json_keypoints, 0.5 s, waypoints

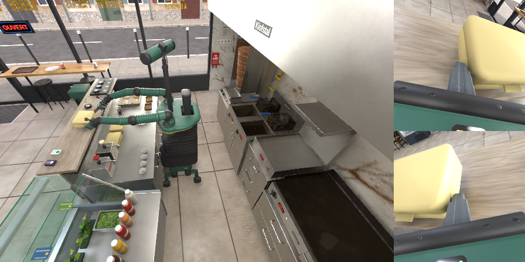R 880 -113 323, 79 33 -51, 28 -94 -18, 0. L 882 112 326, 80 -33 -50, -27 -94 19, 0. Base. Camera -26 1468 1435, -11 -71 -69, -99 15 0
{"right": {"points": [785.0, -152.8, 383.9, 877.4, -103.8, 324.3, 883.0, -122.6, 320.8]}, "left": {"points": [786.4, 151.8, 386.4, 879.6, 102.6, 328.1, 885.0, 121.5, 324.4]}, "base": [0.0, 0.0, 0.000]}

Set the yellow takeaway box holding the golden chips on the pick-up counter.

{"right": {"points": [785.3, -147.9, 372.9, 877.2, -97.2, 313.9, 883.0, -116.0, 310.2]}, "left": {"points": [785.8, 147.2, 374.3, 878.5, 96.7, 316.4, 884.2, 115.5, 312.5]}, "base": [0.1, -0.1, 0.000]}
